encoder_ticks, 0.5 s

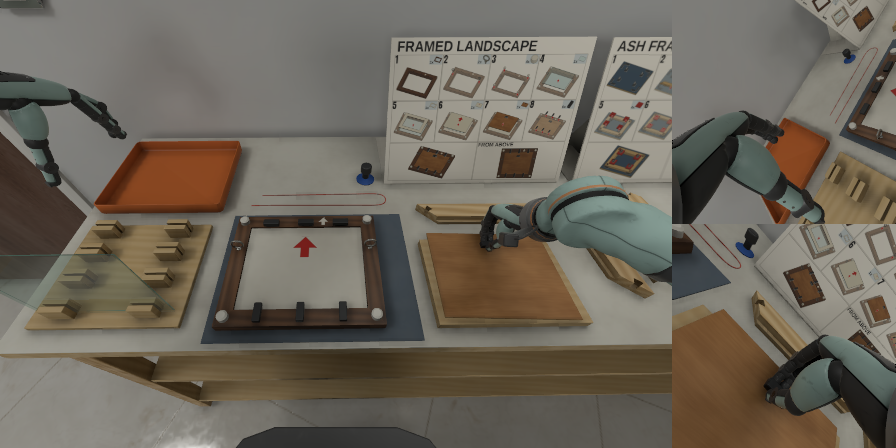R joints 37 75 -32 123 75 -82 77, 479 -289 882, -6 3 -100, 100 2 -6, 7, tips 13 29 104, 16 48 105, 3 48 105. L joints 58 100 -24 119 120 -82 50, 459 316 1102, 0 0 -100, -95 30 0, 81, tips 13 10 103, 18 -89 104, 3 -89 105. Torso joints 211. Base. Head 0 41. Camera 161 1 1327, 63 0 -78, 0 -100 0
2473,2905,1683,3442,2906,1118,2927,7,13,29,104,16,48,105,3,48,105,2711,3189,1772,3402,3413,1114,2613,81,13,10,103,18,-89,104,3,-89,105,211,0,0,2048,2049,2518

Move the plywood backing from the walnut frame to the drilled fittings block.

2484,2919,1688,3453,2931,1107,2934,14,13,25,104,15,52,105,3,52,105,2711,3189,1772,3401,3414,1114,2612,81,13,10,103,18,-89,104,3,-89,105,211,0,0,2048,2049,2519
